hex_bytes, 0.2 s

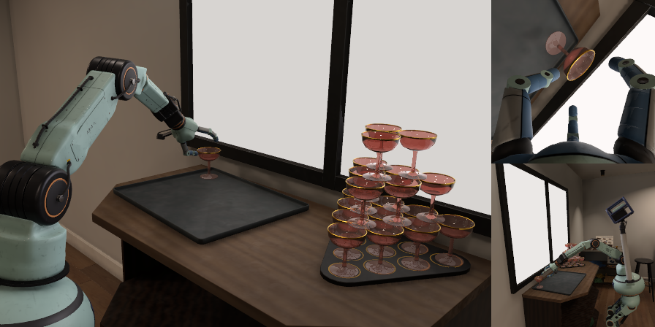R -163 434 1735, 38 65 65, 33 -76 57, 95, tips 0 -32 147, 58 33 147, -58 33 147. Base. Camera 581, 0 28 96, 100 -2 0

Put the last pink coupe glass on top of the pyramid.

83D7F38647DD7F7806550800800800800800800800800800800800800
